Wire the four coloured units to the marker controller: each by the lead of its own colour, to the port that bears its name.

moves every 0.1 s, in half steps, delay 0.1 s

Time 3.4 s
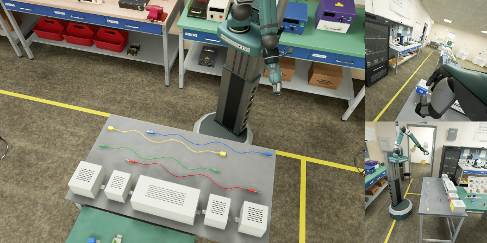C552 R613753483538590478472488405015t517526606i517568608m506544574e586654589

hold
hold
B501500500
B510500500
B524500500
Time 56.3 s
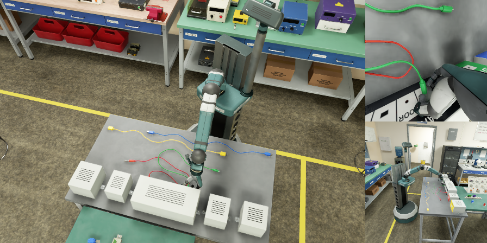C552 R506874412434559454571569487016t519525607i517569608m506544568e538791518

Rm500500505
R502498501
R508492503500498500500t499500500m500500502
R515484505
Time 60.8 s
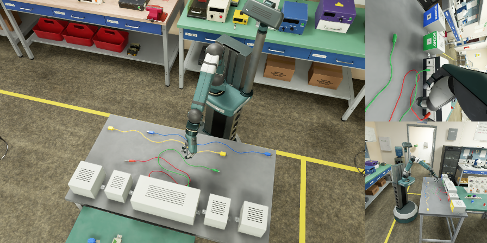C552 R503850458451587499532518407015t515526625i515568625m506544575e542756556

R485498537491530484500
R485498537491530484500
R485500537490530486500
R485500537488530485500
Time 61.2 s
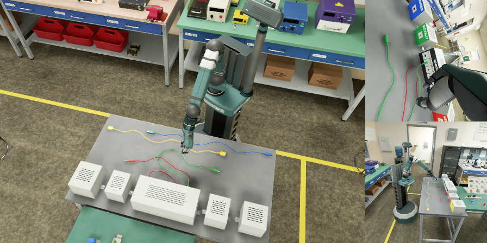C552 R500850466461592502512508401015t515526625i515568625m506544575e543753562

R485498537488530485500
R485498537490530486500
R485500537491530484500
R485498537488530485500
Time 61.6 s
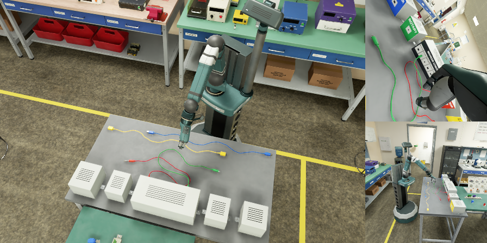C552 R498850474473596502490499401015t515526625i515568625m506544575e544751568

R484500539488530485500
R486500540486530485500
R484500539486530485500
R484498541486530485500
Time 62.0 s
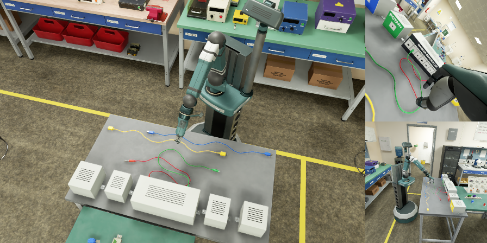C552 R495850482484599497466492406015t515526625i515568625m506544575e545750574

R484498541486530485500
R486500540486530485500
R486500540486530486500
R485500542486530486500
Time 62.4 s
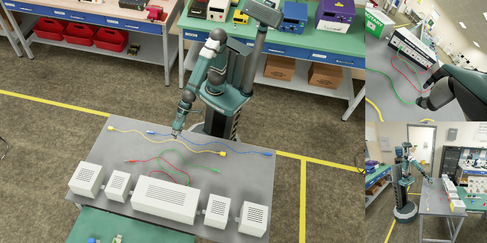C552 R493850490494599489445488418015t515526625i515568625m506544575e547749580

R487500538488528487500
R491502525493518491500
R495502509
hold
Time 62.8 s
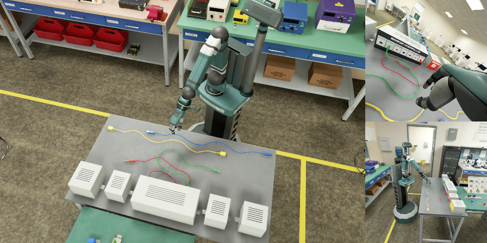C552 R491850496500598482431486429015t515526625i515568625m506544575e550748584

hold
hold
B500500496
B500500488
B500500478
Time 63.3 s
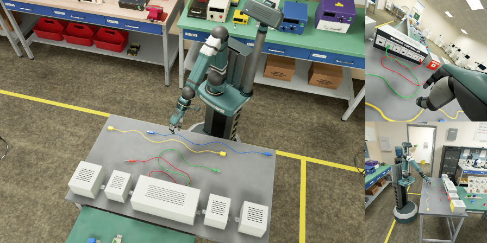C552 R491850496499598482431487429015t515526625i515568625m506544575e550748584

B500500470
R499500502 B500500462
B500500455
B500500448
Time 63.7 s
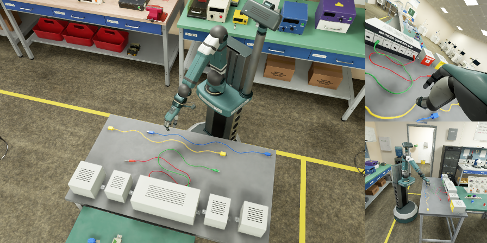C552 R482850503498598482425487435015t515526625i515568625m506544575e548748586

B500500441
R498500499 B500500435
R497500501 B500500431
B500500426
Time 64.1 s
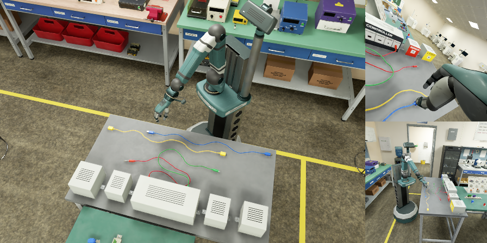C552 R466850519495598483415487449015t515526625i515568625m506544575e546748589

B500500423
B500500420
B500500419
B500500418
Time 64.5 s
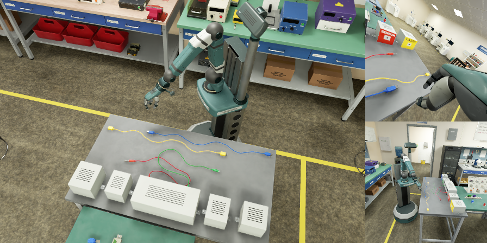C552 R449850544491598485405487470015t515526625i515568625m506544575e543748593

B500500418
B500500418
B500500420
B500500423
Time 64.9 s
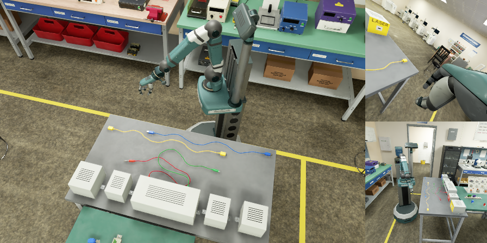C552 R439850574487598487401487495015t515526625i515568625m506544575e542748599

B500500428
B500500432
B500500438
B500500444
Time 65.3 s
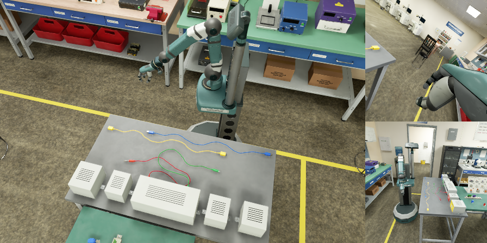C552 R436850602485598491402487517015t515526625i515568625m506544575e542748604

B500500450
R500498500 B500500457
B500500465
R500500500 B500500474
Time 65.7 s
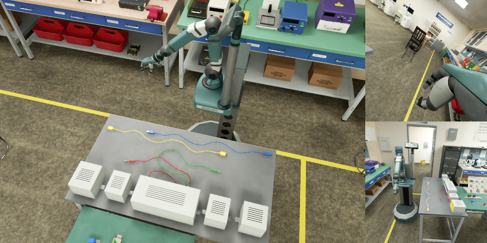C552 R437850622484598493406487532015t515526625i515568625m506544575e543748607

B500500482
R501500498 B500500490
B502500497
B506500501
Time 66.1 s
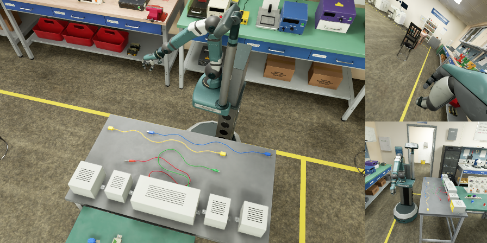C552 R439850629483598494408487537015t515526625i515568625m506544575e543748608

B512500501
B519500501
B526500500
B532500500
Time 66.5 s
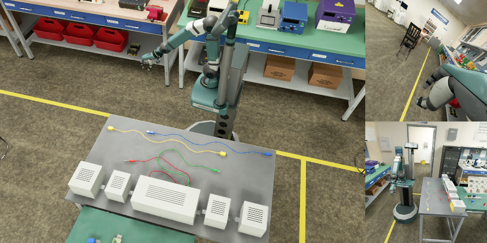C552 R435850631483598494408486537015t515526625i515568625m506544575e538748610

B537500500
B543500500
B548500500
B553500500
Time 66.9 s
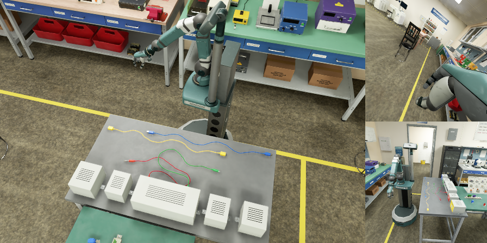C552 R420850636483598494408486537015t515526625i515568625m506544575e524748615

B558500500
B561500500
B565500500
B568500500
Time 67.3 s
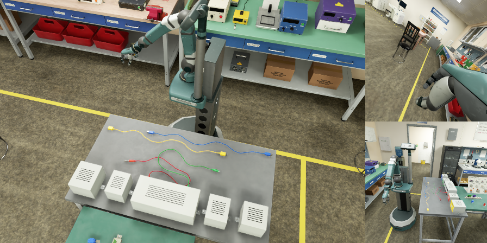C552 R396850645483598494408486537015t515526625i515568625m506544575e500748624

B570500500
B571500500
B572500500
R500500500 B573500500
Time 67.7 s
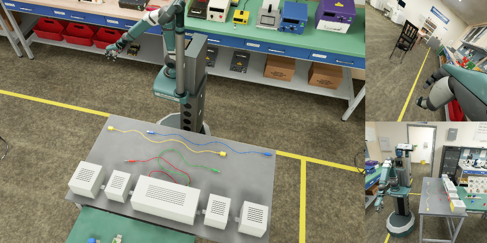C552 R368850655483598494408487537015t515526625i515568625m506544575e472748634

B573500500
B572500500
B571500501
B569500501
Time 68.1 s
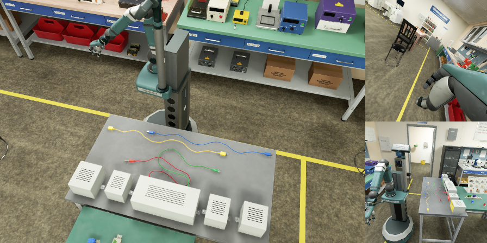C552 R338850666483598494408487537015t515526625i515568625m506544575e442748645

B566500500
B563500500
B560500500
B556500500
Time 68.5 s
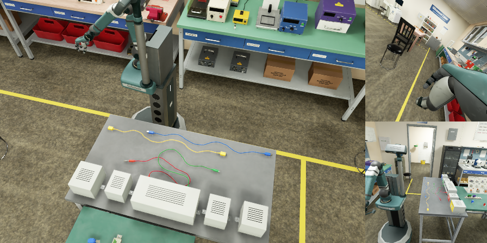C552 R311850676483598494408487537015t515526625i515568625m506544575e415748656

B552500500
B547500500
B541500500
B535500500
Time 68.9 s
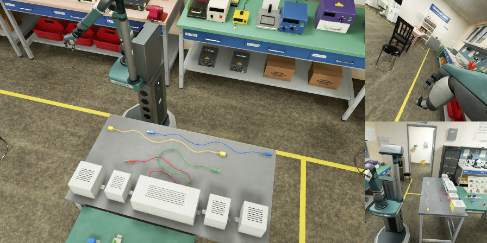C552 R289850684483598494408487537015t515526625i515568625m506544575e393748663

B529500500
B523500500
B517500500
B511500500
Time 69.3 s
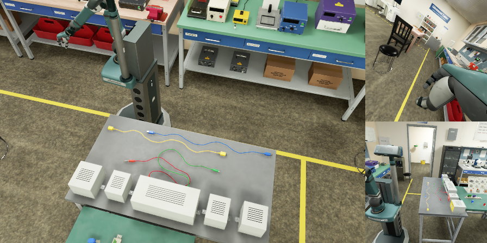C552 R276850689483598494408487537015t515526625i515568625m506544575e381748668

hold
B501500503
B500500509
B500500517
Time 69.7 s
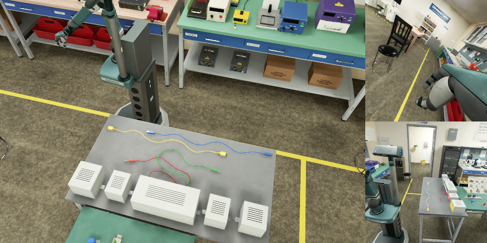C552 R274850689483598494408487537015t515526625i515568625m506544575e378748669

B500500523
B500500529
R501500498 B500500535
B500500542
